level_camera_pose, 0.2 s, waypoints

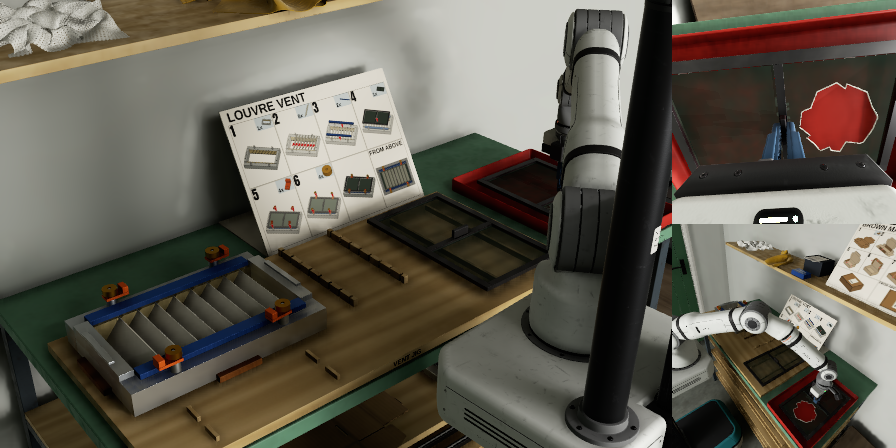R 488 846 1714, 1 100 1, 61 0 -79, 7. Camera 886, -1 48 88, 100 1 0
R622711678501600501561500421007

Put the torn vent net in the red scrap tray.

R622715678502600501561500421000
